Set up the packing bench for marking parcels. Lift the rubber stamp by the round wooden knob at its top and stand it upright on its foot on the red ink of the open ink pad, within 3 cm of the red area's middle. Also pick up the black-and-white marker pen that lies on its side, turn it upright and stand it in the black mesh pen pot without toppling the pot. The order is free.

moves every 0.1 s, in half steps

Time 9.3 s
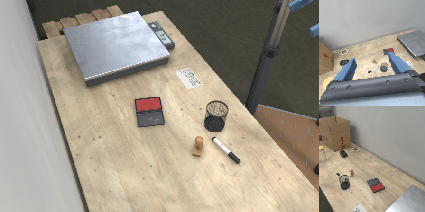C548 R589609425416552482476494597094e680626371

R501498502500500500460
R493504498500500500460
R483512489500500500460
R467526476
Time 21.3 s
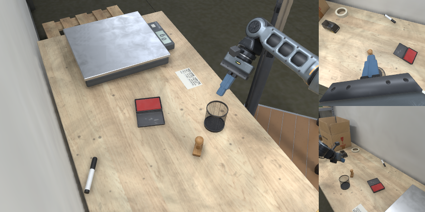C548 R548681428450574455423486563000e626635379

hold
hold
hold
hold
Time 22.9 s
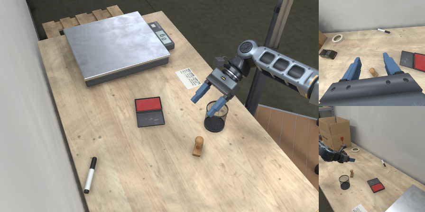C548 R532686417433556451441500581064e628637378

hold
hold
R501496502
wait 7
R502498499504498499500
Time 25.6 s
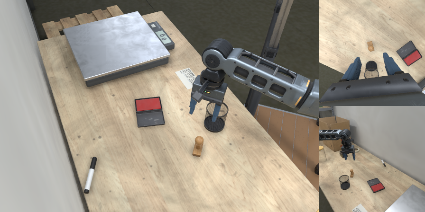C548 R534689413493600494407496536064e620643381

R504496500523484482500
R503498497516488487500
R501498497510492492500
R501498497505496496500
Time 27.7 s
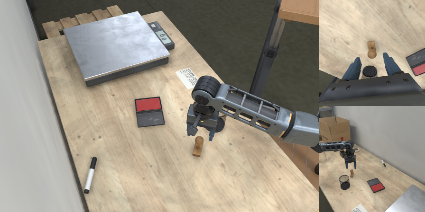C548 R534716412502600505404500528064e618672382

hold
hold
hold
hold
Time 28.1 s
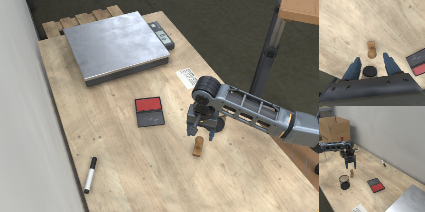C548 R534715412501600505404500528064e618672382

R501504504
R501514504
R501530502
R501538502500502500500
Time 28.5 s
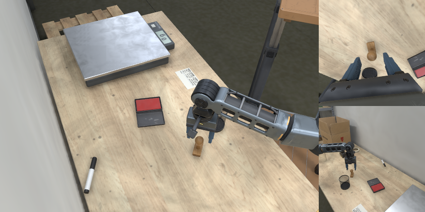C548 R534720412502600505404500528064e618675382

R501538502
R503530501
R503518503
R501508502
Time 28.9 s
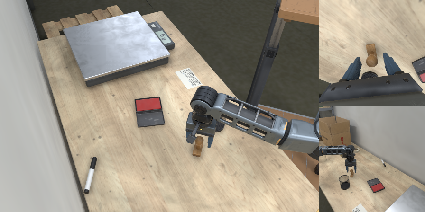C548 R534726412502600505404500529064e618679381

Re502496499
R501498502
hold
R503498501500500500460
hold
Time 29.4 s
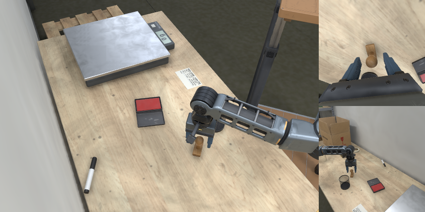C548 R534727412502600505404500529064e618678381

hold
hold
hold
hold
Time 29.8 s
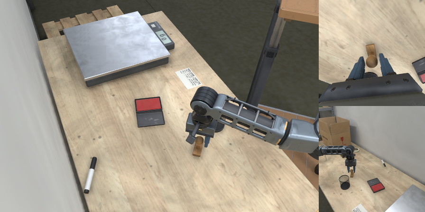C548 R534727412502600505404500529039e618678381

hold
hold
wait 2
R494484502500500500494
R482472503
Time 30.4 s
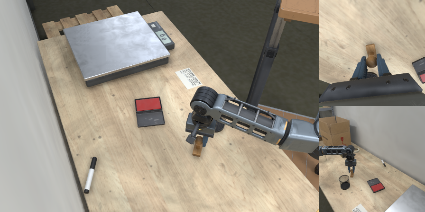C548 R534726412502600505404500529030e618678382

R459466505494506507500
R441468508488512513500
R436474508481516518500
R442482505478518521500e481480516
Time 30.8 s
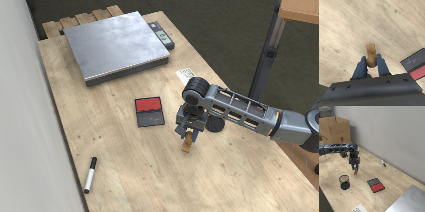C548 R523720413495600498407496536030e611674386

R446488504477520524500e489484511
R448490503477520524500e487486511
R446494506479520523500e487494511
R446490506480520525500
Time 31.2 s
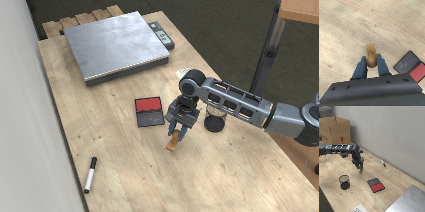C548 R513719413479597485413489548030e608671389

R448496503477522524500
R448496505477522524500
R446496506477520524500
R446498506479520523500
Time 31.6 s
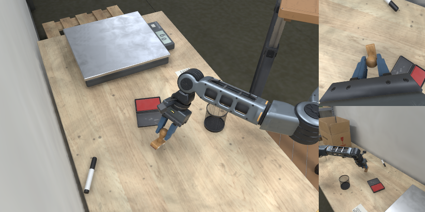C548 R501718414461589475424484563030e606672391

R446498504479520523500
R448498503477520524500e495506504
R448498505477520524500e495508504
R448498505477520524500e490510508
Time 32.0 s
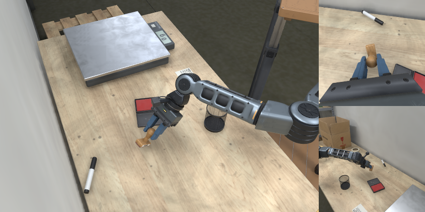C548 R488718415441574469439484578030e603673393

R448502505479520523500
R448500505479522523500
R448498505478522526500
R448502503478520526500
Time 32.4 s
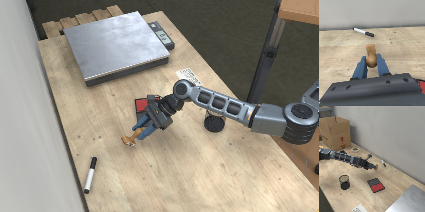C548 R477719416425558468454489588030e601677394

R448500503477520524500
R446502504479520523500
R442504505481518522500
R439508504484516519500
